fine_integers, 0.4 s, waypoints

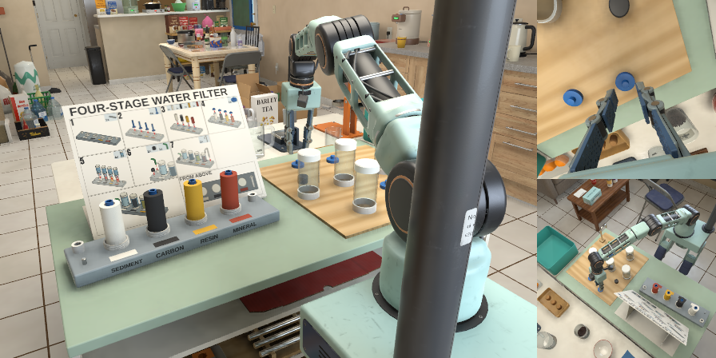R 715 -216 74, 14 -3 -99, 24 97 1, 34. Base. Camera -300 415 483, 81 -43 -39, -47 -88 -2
71466,-21568,7433,3664,29735,-185,3393,0,0,0

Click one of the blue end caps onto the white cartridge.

71681,-21647,3952,3772,29737,-188,3392,-1,4,1
